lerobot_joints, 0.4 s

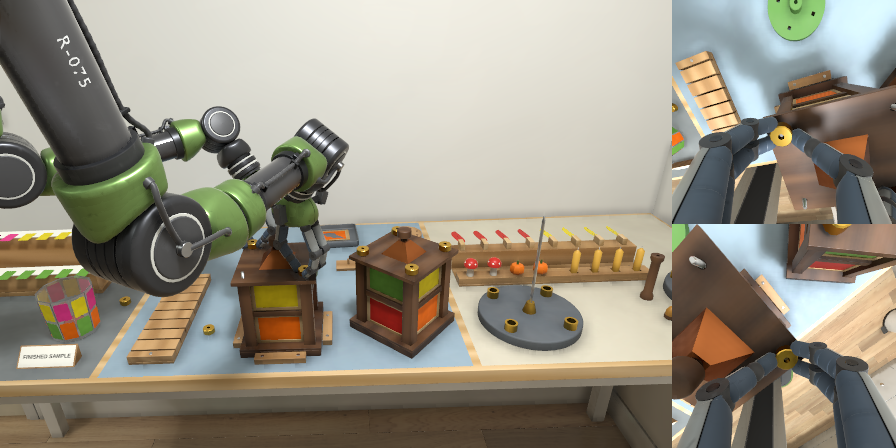R joints -11 7 90 35 -92 98, 496 -88 190, 1 -9 -100, 10 -99 9, 13, tips 0 -15 143, 12 16 146, -12 15 146. L joints -14 7 90 29 -78 121, 513 70 189, -3 9 -100, 32 -94 -9, 13, tips 0 15 143, 12 -16 145, -12 -15 146. Torso joints 844. Base. Camera -34 -633 624, 69 60 -42, 64 -77 -4
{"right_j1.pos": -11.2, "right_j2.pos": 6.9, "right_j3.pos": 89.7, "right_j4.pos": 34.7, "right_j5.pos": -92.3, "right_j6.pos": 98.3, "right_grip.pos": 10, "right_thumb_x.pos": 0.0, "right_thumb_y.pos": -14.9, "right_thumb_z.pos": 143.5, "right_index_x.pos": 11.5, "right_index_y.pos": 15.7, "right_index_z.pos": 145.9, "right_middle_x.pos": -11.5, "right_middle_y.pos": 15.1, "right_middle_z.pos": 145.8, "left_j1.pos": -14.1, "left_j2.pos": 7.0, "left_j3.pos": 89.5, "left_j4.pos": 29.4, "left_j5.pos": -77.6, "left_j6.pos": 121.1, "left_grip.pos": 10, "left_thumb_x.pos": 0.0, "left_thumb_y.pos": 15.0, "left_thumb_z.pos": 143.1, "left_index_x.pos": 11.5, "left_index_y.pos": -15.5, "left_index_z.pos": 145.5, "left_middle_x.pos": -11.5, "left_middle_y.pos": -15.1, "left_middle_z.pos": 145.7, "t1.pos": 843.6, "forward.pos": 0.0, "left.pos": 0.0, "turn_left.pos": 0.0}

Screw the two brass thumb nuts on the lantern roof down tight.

{"right_j1.pos": -11.2, "right_j2.pos": 6.2, "right_j3.pos": 90.5, "right_j4.pos": 34.2, "right_j5.pos": -89.6, "right_j6.pos": 102.3, "right_grip.pos": 0, "right_thumb_x.pos": 0.0, "right_thumb_y.pos": 16.1, "right_thumb_z.pos": 125.4, "right_index_x.pos": 11.5, "right_index_y.pos": -11.3, "right_index_z.pos": 132.3, "right_middle_x.pos": -11.5, "right_middle_y.pos": -11.1, "right_middle_z.pos": 133.2, "left_j1.pos": -13.7, "left_j2.pos": 7.6, "left_j3.pos": 88.6, "left_j4.pos": 31.1, "left_j5.pos": -80.5, "left_j6.pos": 115.6, "left_grip.pos": 0, "left_thumb_x.pos": 0.0, "left_thumb_y.pos": -14.8, "left_thumb_z.pos": 126.1, "left_index_x.pos": 11.5, "left_index_y.pos": 10.4, "left_index_z.pos": 132.5, "left_middle_x.pos": -11.5, "left_middle_y.pos": 11.6, "left_middle_z.pos": 132.8, "t1.pos": 843.5, "forward.pos": 0.0, "left.pos": -0.1, "turn_left.pos": 0.0}
